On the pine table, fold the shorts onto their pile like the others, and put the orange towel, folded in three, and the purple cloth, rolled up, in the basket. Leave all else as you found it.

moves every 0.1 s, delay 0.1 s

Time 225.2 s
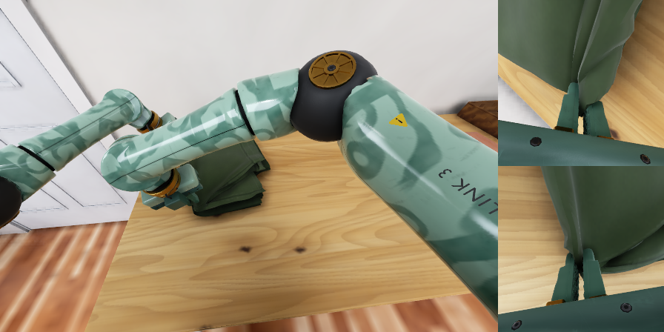C546 R463604318516594530590474534007e522525297 L443604371540587530418548469007e400557286 E494546

hold
R500502496499500501510 L498500500500499500510
hold
R500500498 L499500499500500501500
hold
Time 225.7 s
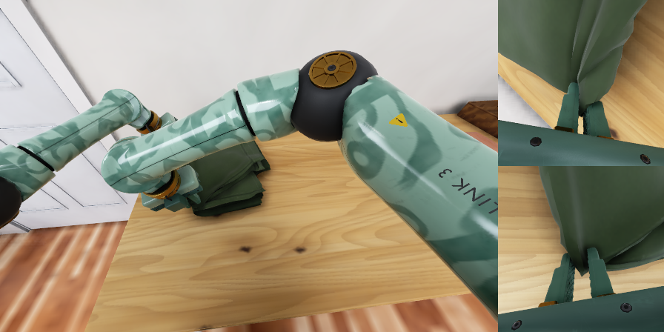C546 R463604317515594530591475534017e522525298 L443604371540586531418549469007e400557286 E494546

hold
hold
hold
hold
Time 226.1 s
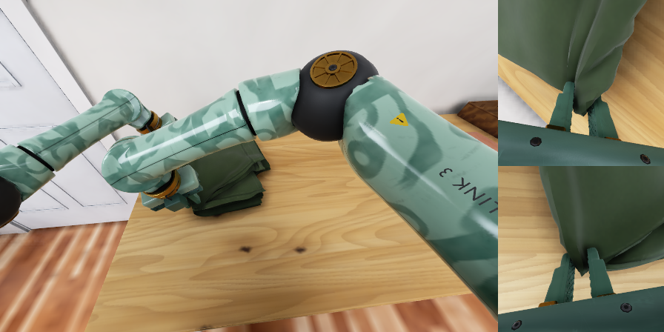C546 R463604317515594529591475534017e523525298 L443604371539587531418548469017e400557285 E494546

R500500499500500500518 L501499499500500500518
hold
hold
hold
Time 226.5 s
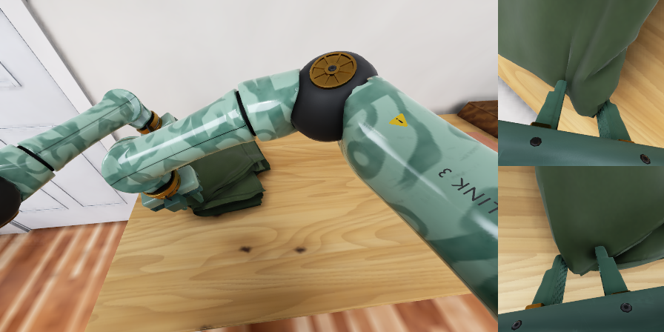C546 R463604317515594529591475534035e523525298 L443604371539587530418548469035e400557285 E494546

hold
R500499500
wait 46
R497491498500500501500 L496492498
R494484497501499502500 L493484497
R492480496502499502500 L491479496
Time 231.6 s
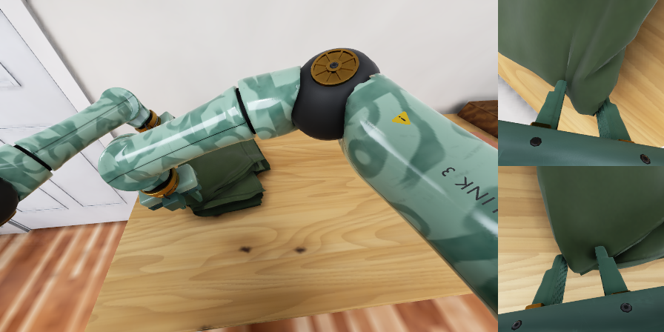C546 R462602316514595529591476534035e523524297 L442602370539587531418548469035e399557285 E494546

R492480496502499502500 L491480496
R492480496502500502500 L491480497
R494481496501500502503 L492480495500499500503
R504483497499500502500 L492483490497494502500
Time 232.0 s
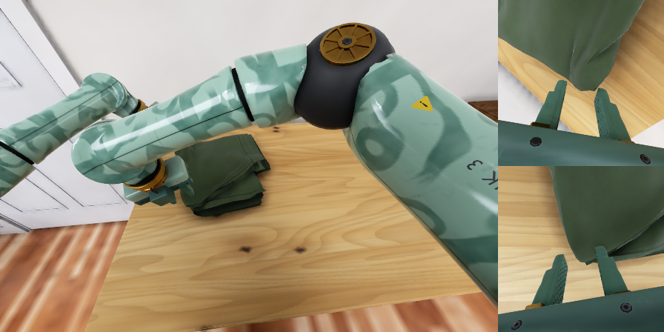C546 R459594315511594532591478534036e522519296 L438594369539587531418548469036e396553284 E494546

R516486500497500502504 L491487485494488504504
R522488500496500502500 L492490482493485505500
R523489500495500502503 L492489481493484504503e489482493
R522489500495500502500 L490489481492484504500
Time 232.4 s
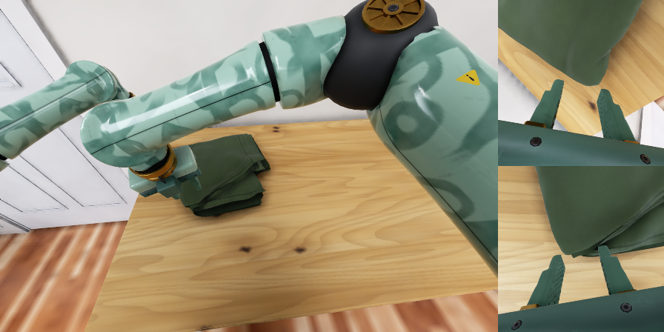C546 R465588315508596528592482535045e529515298 L435589363529591530423541452045e391548281 E494546

R523488500495501502504 L490488481492485504504
R523489500496501502500 L492489480492485505500
R523489500496500502503 L491489480492485505503
R522488500496500502500 L491489481492485504500
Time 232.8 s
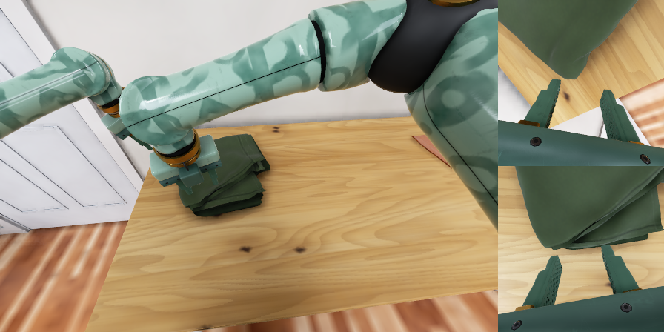C546 R475584315505598522593488536052e541512301 L431584355517595525434530431052e388541279 E494546

R522488500495501502504 L491489481493485504504
R523488500495501502500 L491488480493485505500
R523489501495500502503 L492488480492485505504
R523489500496500502500 L492488480492484504500
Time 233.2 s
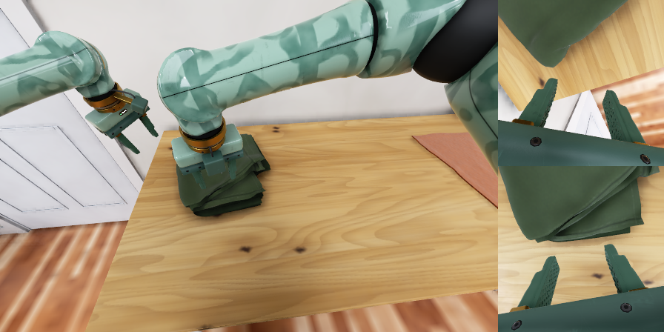C546 R484579315501599515593493536059e553510302 L427580347506598518450519416060e386535277 E494546

R523489500496500501503 L492489480492484504500
R527492500497498500500 L493492479494484502500
R532496500498495500500 L495496479497484500505
R535498499498493500500 L495498479498483499500
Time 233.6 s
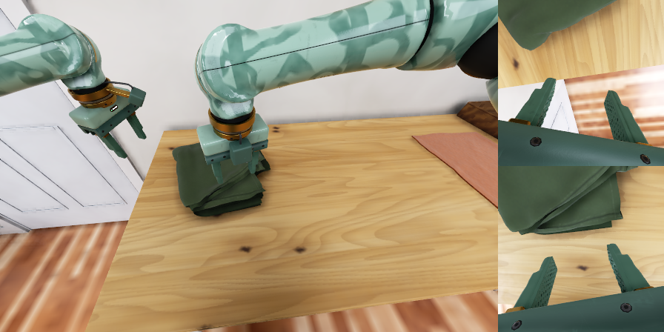C546 R495576316499600510592497538062e565509302 L424576339499600510471509405065e385529275 E494546

R536498499498493499505 L496498478498483499500
R536498499498494499500 L495498478498483499500
R536498499498494499500 L495498478498483499505
R535498499499493499500 L496498478498484499500
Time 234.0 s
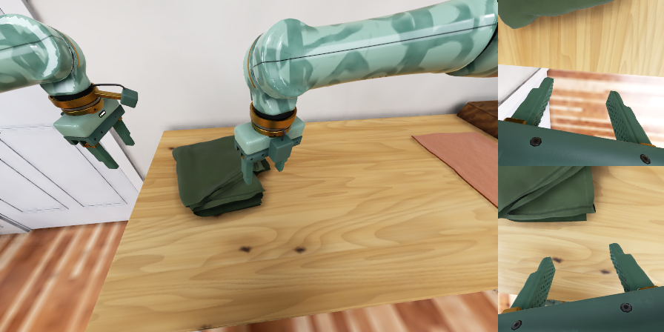C546 R510575315498600507588498547067e580511300 L422575330499600507496507400070e380526269 E494546

R535498500499493499505 L496498478498484499500
R535498500498493499500 L495498478498483499500
R536498499498493499500 L495497479498483499505
R536499499499493499500 L495498479498483500500
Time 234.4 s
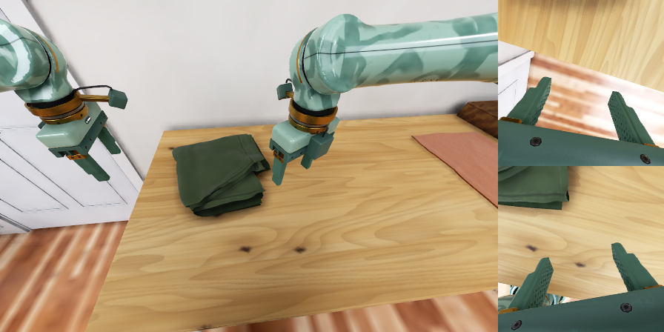C546 R525574315499600504583499556072e595513295 L420575321499600505520505402075e376524263 E494546

R535498499499494499505 L496498478498483499500
R535498499498494499500 L496498478498483499500
R535498500498494499500 L495498479498484499505
R535498500499493499500 L495498479498484499500
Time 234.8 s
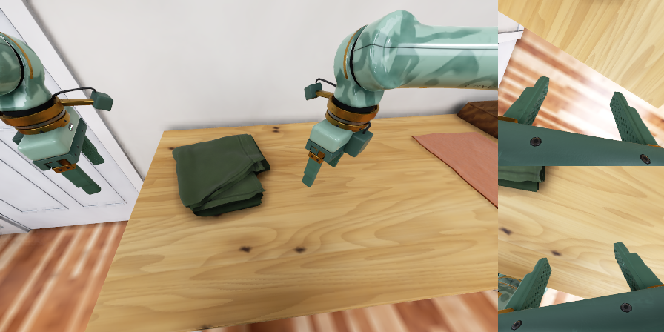C546 R540574315499600502577500564077e608517288 L418574312499600502544502410080e373523257 E494546

R533498499499493499500 L496498480498484499500
R521499499 L498499487499490500500
R508500500499499499503 L499499495
R500500500
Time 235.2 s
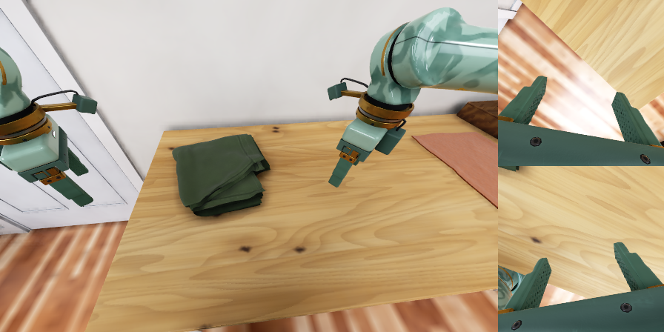C546 R551574314499600500572500569077e616521281 L417573306500600501559500420080e370523251 E494546

hold
R500499499
hold
L500500500
hold
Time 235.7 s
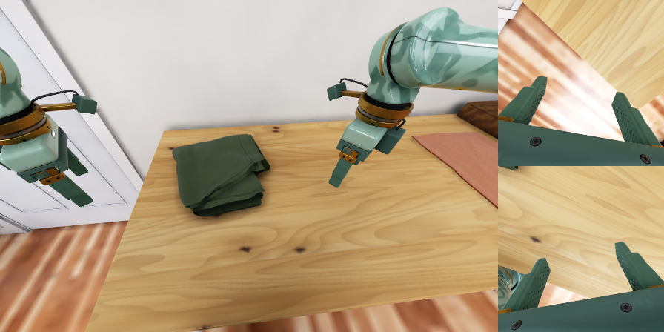C546 R551574314500600500572500569080e616521281 L417573306500600500559500419080e370522251 E494546

hold
R499505506505498506504
R498511513509496512508
R499514516511495514500
R499514516511495514504
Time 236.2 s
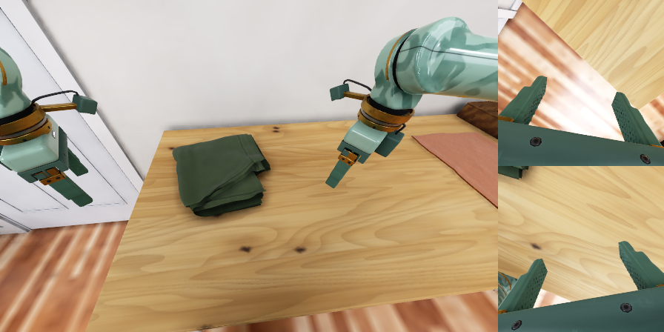C546 R551576317492599506570502571088e620525279 L417574306500600500559500419080e370523251 E494546

R499513516511495514500
R499512516511494515505
R499512516512494515500
R499512516512495514504
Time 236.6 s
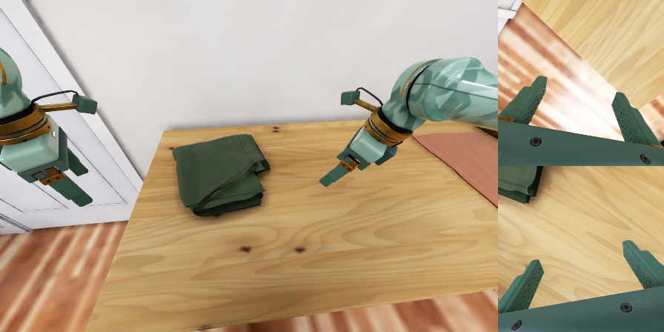C546 R550582324471594519563504577097e626535272 L417574306500600500559500419080e370523251 E494546

R499511515511495514500
R499511515511495515504
R499511515511495515500
R499511515511495515505
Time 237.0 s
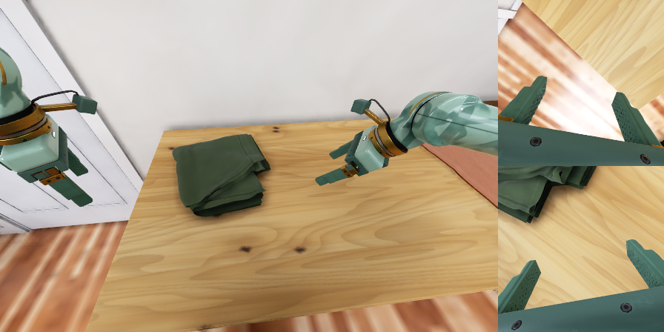C546 R550587330451582530556503583105e631541264 L417574306500600500559500419080e370523251 E494546

R499511515511495514500
R500510514511496513500
R501506509507497509500
hold
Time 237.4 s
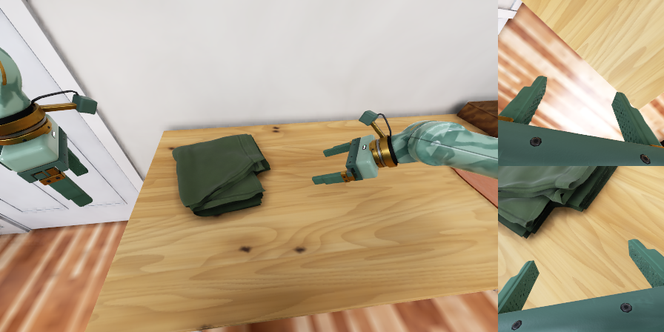C546 R550593337434565537549500587110e632545261 L417574306500600500559500419080e370523251 E494546

hold
hold
R488505500502496504500
R476510501504492508500
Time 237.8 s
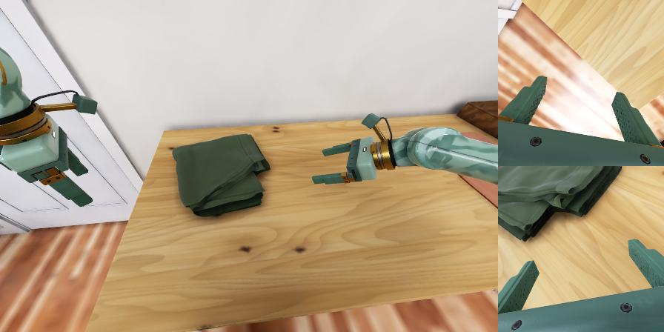C546 R550593337431562538548500588110e632546260 L417574306500600500559500419080e370523251 E494546

R469513501504489510500
R470513500504489511500
R470513499504489511500
R473511500504490510500
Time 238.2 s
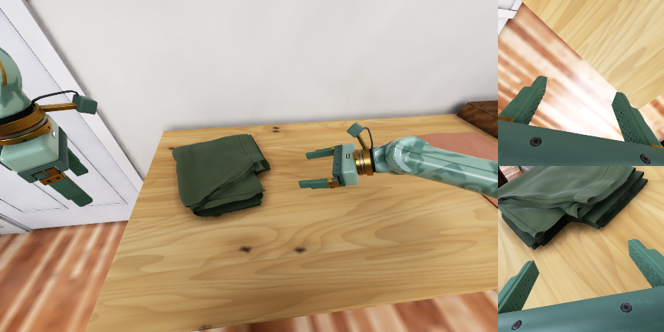C546 R538598338419550530535501594110e628553267 L417574306500600500559500419080e370522251 E494546

R483506500503493507500
R494502499
R500499499501500500500
hold
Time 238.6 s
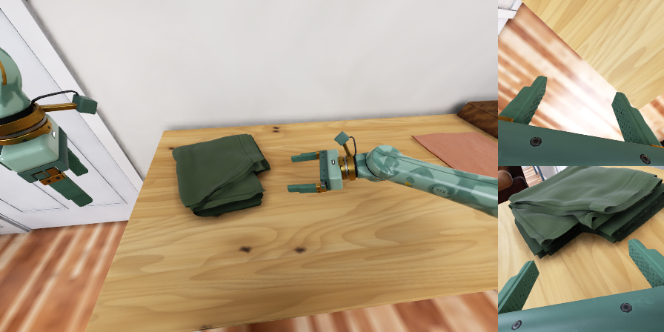C546 R531601338411540523525500597110e624561271 L417574306500600500559500419080e370522251 E494546

hold
R509490494498502494491
R518481488496505488482
R523475485495507485500
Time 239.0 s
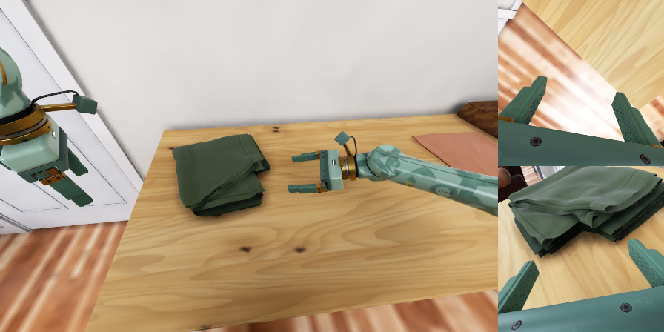C546 R532600337413544524526500596110e625558270 L417574306500600500559500419080e370522251 E494546

R523476484494507485491
R523476485494506484500
R523477485494506484500
R523482484493507485500
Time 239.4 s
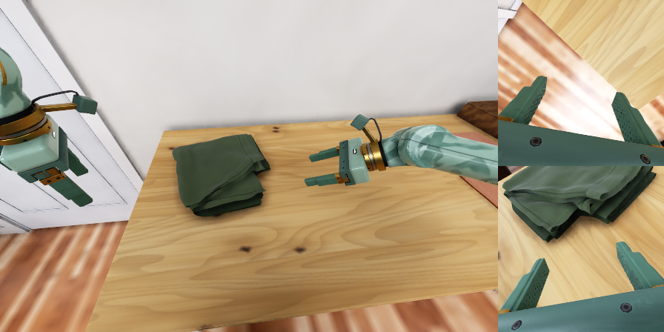C546 R542590331427563528536501593083e631546263 L417574306500600500559500419080e370523251 E494546

R522488482492507486496
R522491481491507487500
R521491481491507487500
R522491481491507486500
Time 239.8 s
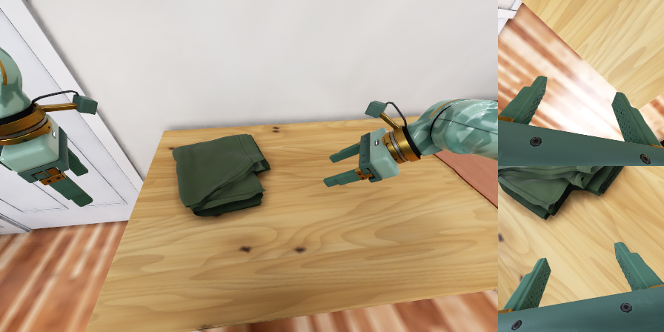C546 R551584324445579527546502589079e633541258 L417574306500600500559500419080e370523251 E494546

R522491481491507486497
R522490481490507487500
R522490481490507487500
R522490480490507486500
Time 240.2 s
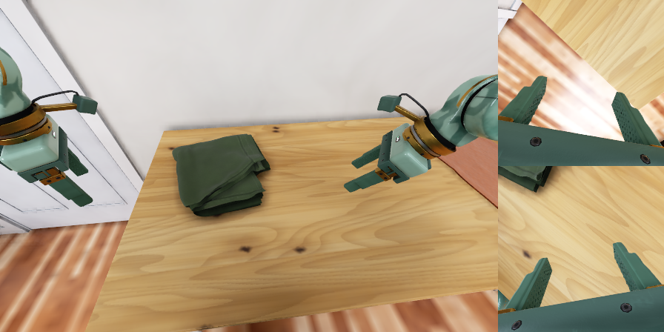C546 R560580316463591521556504582076e634539256 L417574306500600500559500419080e370523251 E494546

R522490480490507486497
R521490480490506487500
R521489479490506487500
R522489479490507486500
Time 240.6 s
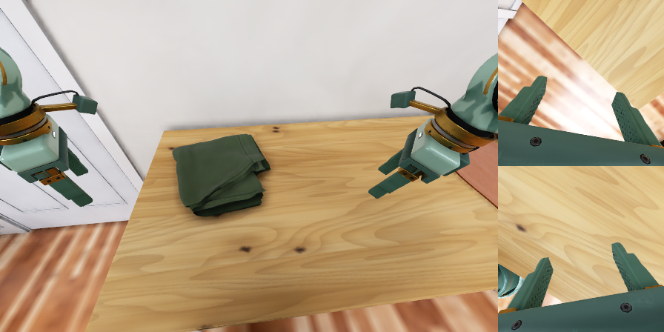C546 R569575308482598511565503576073e634536256 L417574306500600500559500419080e370523251 E494546

R521489481491507487500
R513493488494504491500e498491502 Le501500500
hold
hold
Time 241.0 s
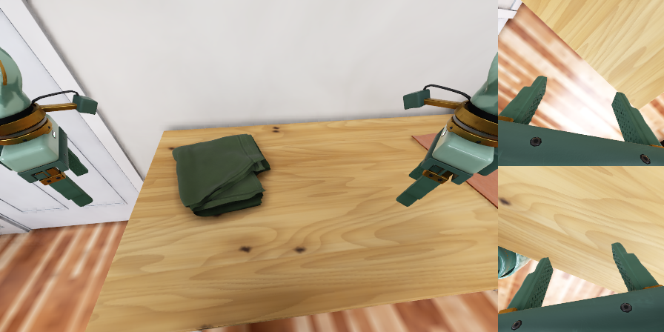C546 R577571301499600501572500569073e633534257 L417574306500600500559500419080e370523251 E494546

hold
hold
R500499499 B500498500
B500494500
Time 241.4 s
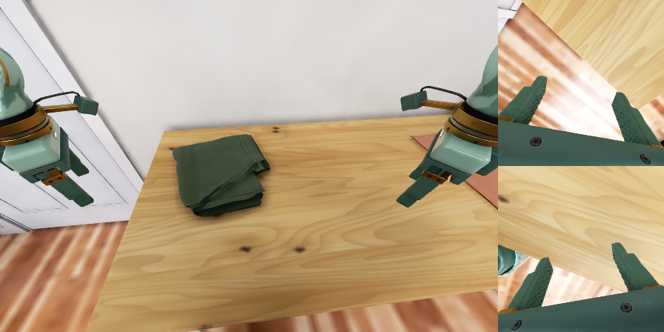C546 R577572301500600500572500569073e633533257 L417574306500600500559500419080e370523251 E494546

B500489500
B500485500
B499481500
B499477500
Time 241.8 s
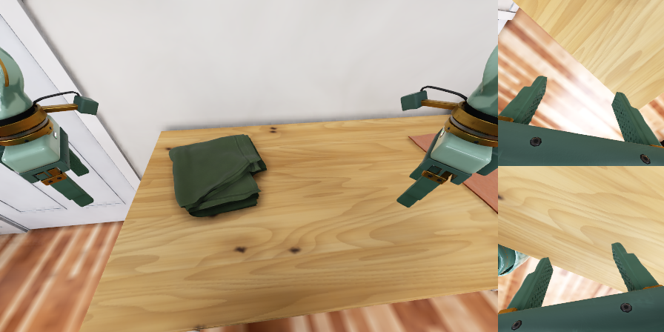C546 R577572301500600500572500569073e633533258 L417574306500600500559500419080e370523251 E494546

B499473500
B500469500
B500465500
B499461500
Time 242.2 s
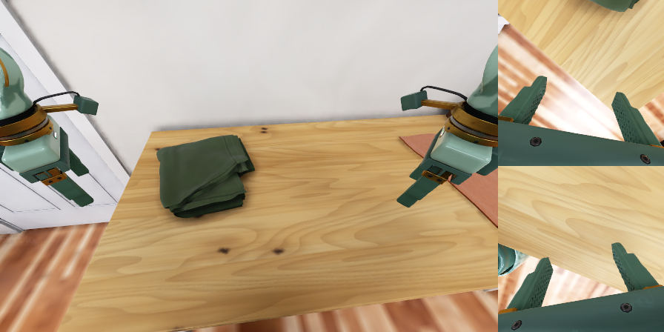C546 R577572301500600500572500569073e633533258 L417574306500600500559500419080e370523252 E494546

B499458500
B499454500
B499451499
B499448499
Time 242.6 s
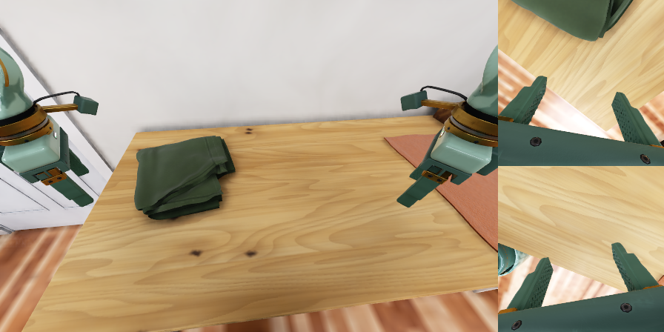C546 R577572301500600500572500569073e633533258 L417574306500600500559500419080e370523252 E494546

B499446500
B498443500
B498440500
B499439500
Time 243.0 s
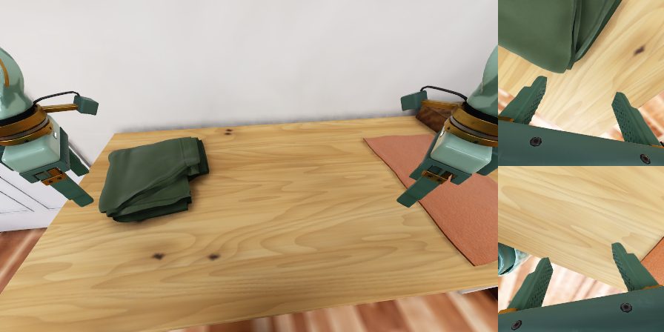C546 R577572301500600500572500569073e633533257 L417574306500600500559500419080e370523251 E494546

B499437500
B499435500
B499434500
B498433499
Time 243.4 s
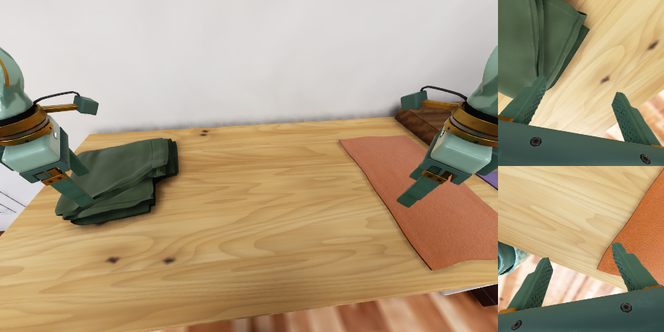C546 R577572301500600500572500569073e633533257 L417574306500600500559500419080e370523251 E494546

B498432499
B498432500
B499432500
B499432500
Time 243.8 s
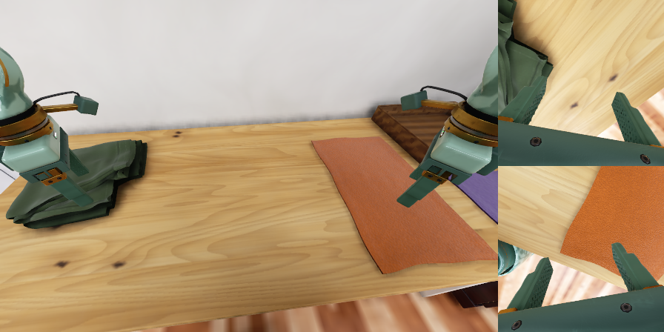C546 R577572301500600500572500569073e633533258 L416574306500600500559500419080e370523252 E494546

B499432500
B498434500
B498434500
B499435500
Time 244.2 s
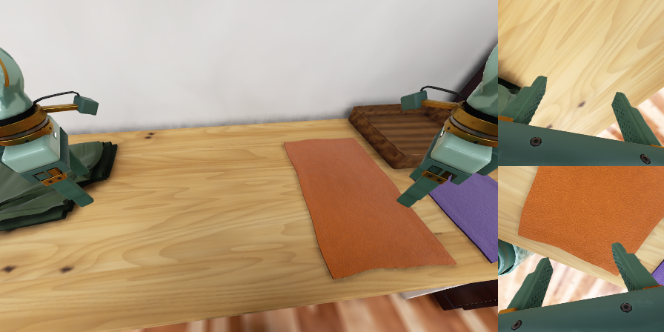C546 R577572301500600500572500569073e633533257 L417574306500600500559500419080e370523251 E494546

B499437500
B499439499
B498441499
B498444500
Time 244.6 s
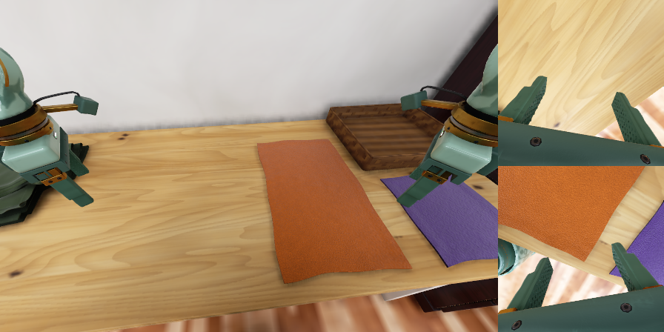C546 R577572301500600500572500569073e633533257 L417574306500600500559500419080e370523251 E494546

B499446500
B499449500
B499452500
B499454500
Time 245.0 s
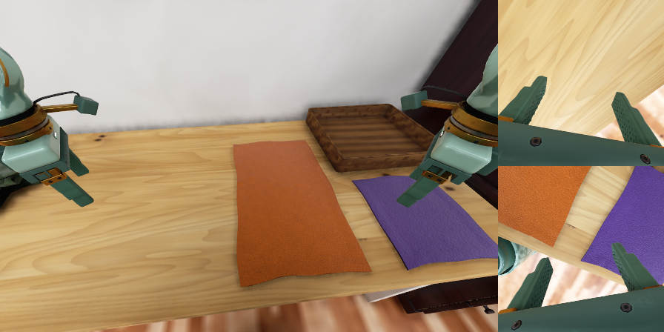C546 R577572301500600500572500569073e633533257 L417574306500600500559500419080e370523251 E494546

B499458500
B499462500
B500465500
B500469500
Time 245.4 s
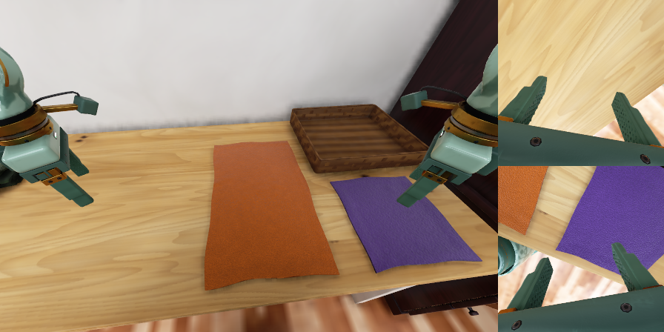C546 R577572301500600500572500569073e633533258 L416574306500600500559500419080e370523251 E494546

B499473500
B499477500
B500482500
B500486500
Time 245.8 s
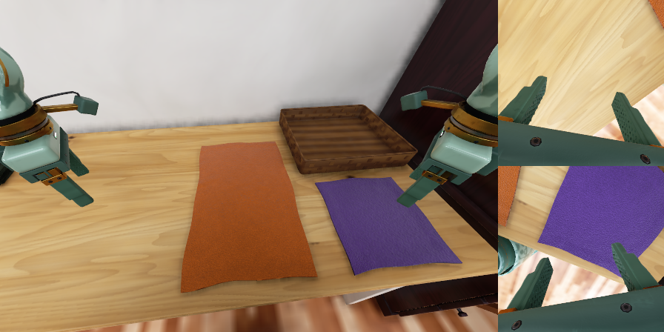C546 R577572301500600500572500569073e633533258 L416574306500600500559500419080e370523252 E494546

B500490500
B500494500
hold
hold
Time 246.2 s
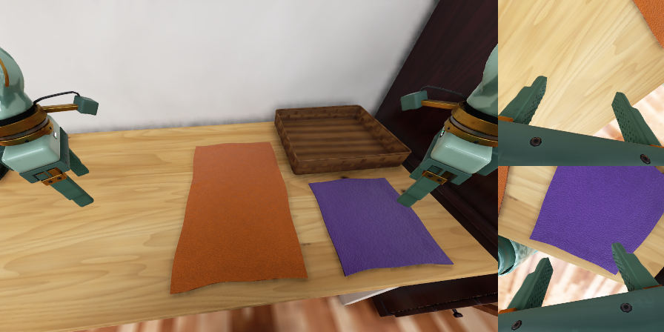C546 R577572301500600500572500569073e633533258 L416574306500600500559500419080e370523252 E494546

hold
hold
hold
E495500
E480500
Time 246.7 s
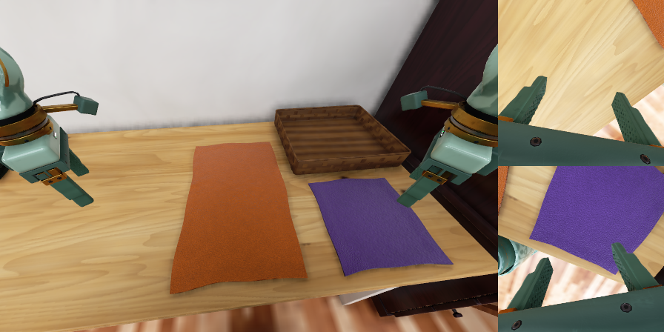C546 R577572301500600500572500569073e633533258 L417574306500600500559500419080e370523251 E494546

E465500
E463500
hold
hold
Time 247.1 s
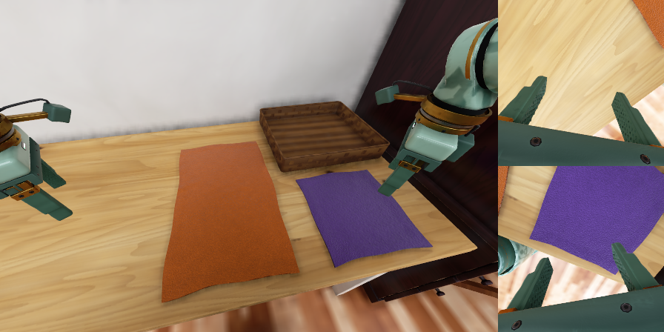C546 R569572309500600500564500576073e629533272 L409574297500600500567500426080e368523238 E488546

hold
hold
hold
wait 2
B497501500
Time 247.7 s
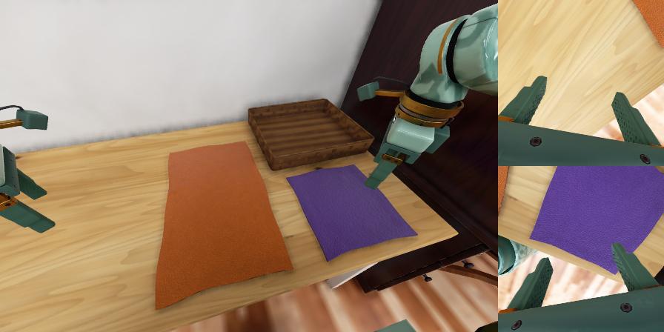C546 R566572312500600500561500579073e627533277 L406574293500600500570500429080e368523232 E486546

B486503500
B475505500
B472505500
B481504500
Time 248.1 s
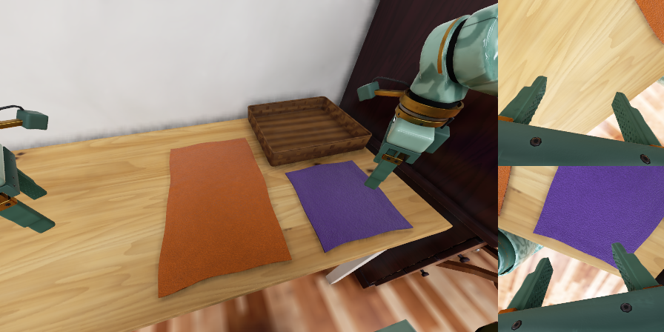C546 R566572312500600500561500579073e627533279 L406574293500600500570500429080e368523234 E486546

hold
hold
hold
hold
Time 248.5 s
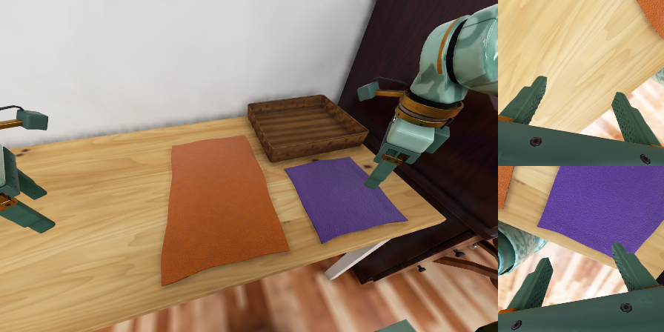C547 R566572312500600500561500579073e627533277 L406574292500600500570500429080e368523231 E486546

hold
hold
R498501499500499500495 L502501500500501500495
R487507494500493500500 L514506495500504500500
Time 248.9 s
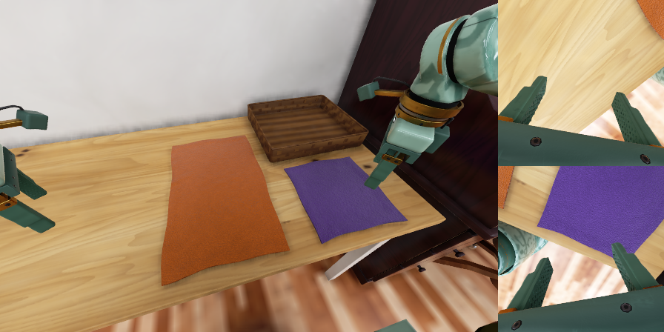C546 R565572312500600500561500579073e627533277 L406574293500600500570500429080e368523232 E486546

R474515489500486500494 L527513492500508500495
R468519487500483500500 L534517491500510500500
R467519487500483500496 L535518491500511499496
R467518486500483501500 L535518490500511499500
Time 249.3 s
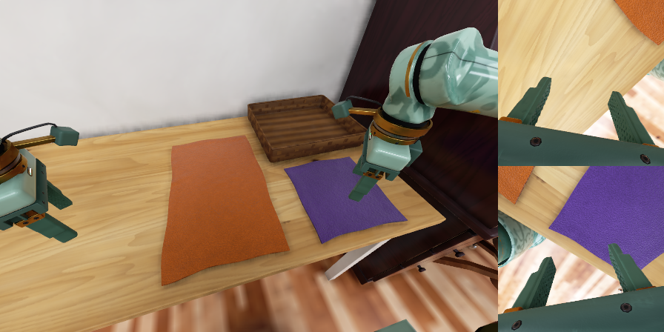C546 R555578308501600500544500590061e624533283 L417580290499600500562501421066e369523236 E486546

R467518486500483501497 L534517490500511499495
R467519486500483501500 L535517490500511499500
R468519486500483500496 L535517490500511499496
R468519486500482500500 L534517490500511500500
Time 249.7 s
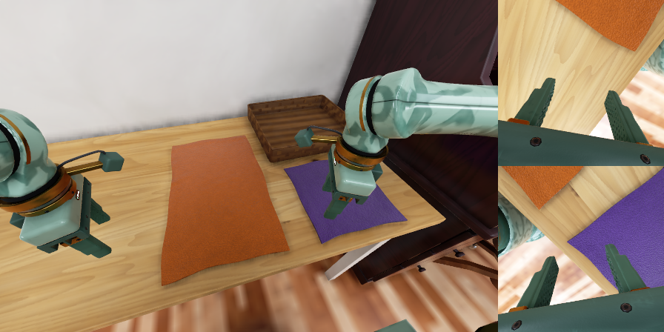C546 R541586302500600500521500598054e615534295 L432587286500600500548500412057e372525244 E486546

R467519486500483501497 L534517490500510500495
R467519486500483501500 L535517490500511499500
R467519487500483501497 L535517490500511499496
R467518487500483501500 L534517490500511499500
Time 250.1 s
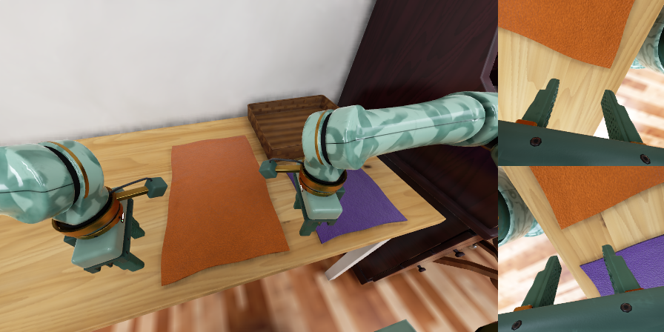C546 R527594297501600500496500600048e600538306 L447595282499600500534500406048e379527256 E486546

R469517487500484501500 L532516491500510499500
R481511492500490500500 L520509494
R493504497
L501500499
